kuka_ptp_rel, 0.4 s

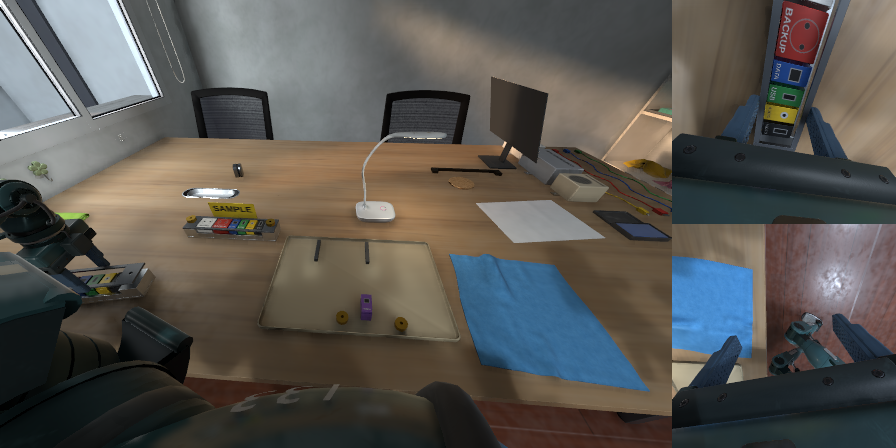R joints 133 85 -111 116 -77 107 -94, 340 -402 976, 0 1 -100, -81 -59 -1, 110. L joints 103 121 -102 93 -98 88 -86, 170 665 814, 1 2 -100, 85 52 3, 57. Torso joints 290. Base. Head 24 40. Camera 107 35 1228, 70 31 -64, 41 -91 0

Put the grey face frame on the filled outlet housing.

R: PTP_REL {A1 0.08, A2 -0.07, A3 0.07, A4 -0.08, A5 0.10, A6 0.13, A7 0.00}
L: PTP_REL {A1 0.70, A2 0.08, A3 -0.96, A4 -0.13, A5 -0.39, A6 -0.36, A7 -0.08}
L: GRIP(47.5)
SET_torso({t1 -1.0})
